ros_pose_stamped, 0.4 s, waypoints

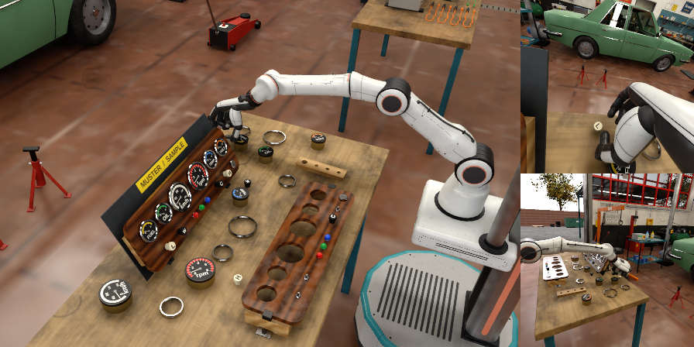R 933 114 44, 12 34 -93, 94 -35 -1, 20, tips 24 38 155, 24 96 157, 9 62 105, -14 57 94, -30 55 84. Base. Camera 227 1493 1114, 29 -73 -62, -92 -39 3
pose: {position: {x: 0.9333, y: 0.1144, z: 0.0438}, orientation: {x: -0.807, y: -0.560, z: -0.150, w: 0.107}}
gripper: {position: 0.0198}
thumb: {thumb_x: 0.0240, thumb_y: 0.0377, thumb_z: 0.1545}
index: {index_x: 0.0239, index_y: 0.0959, index_z: 0.1566}
middle: {middle_x: 0.0089, middle_y: 0.0617, middle_z: 0.1053}
ring: {ring_x: -0.0142, ring_y: 0.0568, ring_z: 0.0938}
little: {little_x: -0.0301, little_y: 0.0555, little_z: 0.0843}
base: {forward: 0.0000, left: 0.0000, turn_left: 0.000}

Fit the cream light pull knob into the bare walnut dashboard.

pose: {position: {x: 0.9463, y: 0.1330, z: 0.0077}, orientation: {x: -0.807, y: -0.560, z: -0.153, w: 0.110}}
thumb: {thumb_x: 0.0240, thumb_y: 0.0372, thumb_z: 0.1552}
index: {index_x: 0.0231, index_y: 0.0957, index_z: 0.1562}
middle: {middle_x: 0.0088, middle_y: 0.0620, middle_z: 0.1045}
ring: {ring_x: -0.0143, ring_y: 0.0568, ring_z: 0.0940}
little: {little_x: -0.0302, little_y: 0.0557, little_z: 0.0835}
base: {forward: 0.0000, left: -0.0001, turn_left: 0.000}
